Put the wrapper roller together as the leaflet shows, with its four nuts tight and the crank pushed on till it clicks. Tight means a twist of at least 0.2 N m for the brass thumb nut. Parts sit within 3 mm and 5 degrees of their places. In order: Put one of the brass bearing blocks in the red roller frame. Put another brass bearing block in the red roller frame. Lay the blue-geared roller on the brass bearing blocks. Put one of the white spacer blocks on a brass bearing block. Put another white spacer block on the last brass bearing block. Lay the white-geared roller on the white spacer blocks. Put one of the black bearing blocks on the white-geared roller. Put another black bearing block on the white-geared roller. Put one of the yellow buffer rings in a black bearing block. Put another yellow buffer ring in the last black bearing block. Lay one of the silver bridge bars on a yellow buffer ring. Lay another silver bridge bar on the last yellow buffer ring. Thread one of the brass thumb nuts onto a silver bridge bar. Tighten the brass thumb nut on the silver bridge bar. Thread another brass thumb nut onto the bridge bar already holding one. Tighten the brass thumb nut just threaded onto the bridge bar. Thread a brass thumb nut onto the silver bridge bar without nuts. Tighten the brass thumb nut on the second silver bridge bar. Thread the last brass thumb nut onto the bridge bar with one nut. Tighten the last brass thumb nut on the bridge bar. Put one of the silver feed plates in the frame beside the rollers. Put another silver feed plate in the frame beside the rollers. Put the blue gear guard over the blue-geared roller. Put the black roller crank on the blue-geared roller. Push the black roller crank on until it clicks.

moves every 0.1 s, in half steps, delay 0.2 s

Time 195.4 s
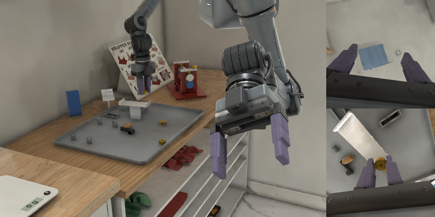C520 R475630652500600499570500571026e512514702 L528574379489554416581456461094e574588494

R552482586500462500500
R552484586500462500500
R554484587500462500500
R552484586500462500500
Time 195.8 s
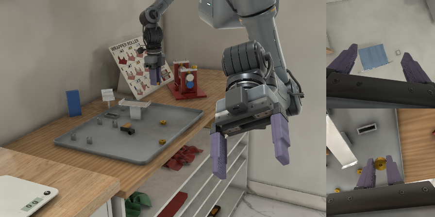C520 R487626671500600499547501588026e537509706 L528574379489554416581456461094e574588494

R552484586502462500500e582478488
R552482586502462500500e575478485
R554482587500462500500e560472484
R552484586500462500500e550474484
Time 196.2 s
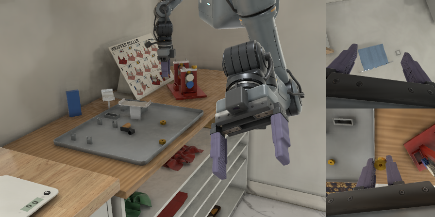C520 R499622690500600500519500598026e555504703 L528574379489554416581456461094e574588494

R550484586500462500500e544474485
R549484579500464500500e533478486
R542488566500470500500
R530496551502478500500
